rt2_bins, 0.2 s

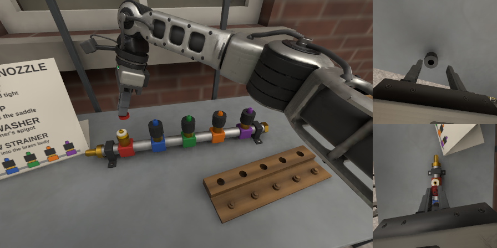R 491 135 999, -11 36 -93, 95 30 0, 15. L 206 502 900, 0 -1 -100, 21 -98 1, 60. Base. Camera 124 -6 1249, 76 -6 -65, -8 -100 0

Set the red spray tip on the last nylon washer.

0 128 128 128 128 128 128 233 127 131 126 128 128 128 117 128 128 128
